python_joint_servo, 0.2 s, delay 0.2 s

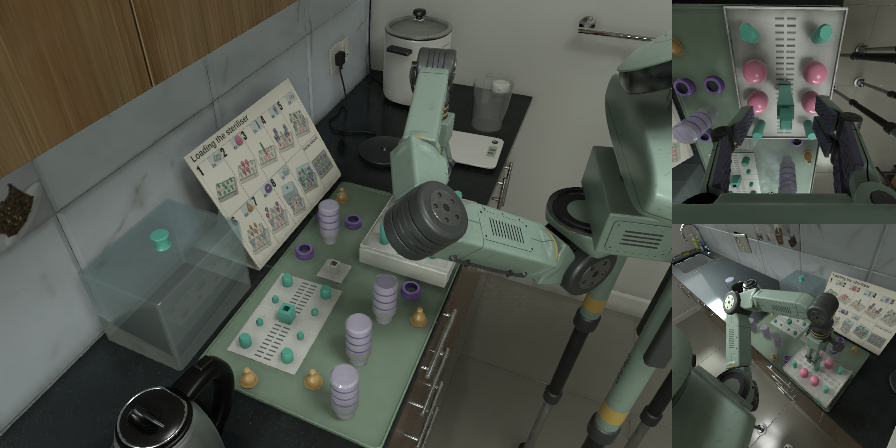R joints -39 116 60 119 52 101 11, 515 -174 1052, 0 0 -100, -98 20 0, 70. Torso joints 616. Base. Camera 461 786 1701, 20 -75 -64, -97 -24 -2
arm.servo_j([-0.687, 2.030, 1.042, 2.072, 0.906, 1.755, 0.197])
arm.gripper.move(0.070)
torso.move(0.616)
base.move(0.000, 0.000, 0.000)

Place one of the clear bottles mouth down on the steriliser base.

arm.servo_j([-0.661, 2.055, 1.025, 1.873, 0.915, 1.872, 0.331])
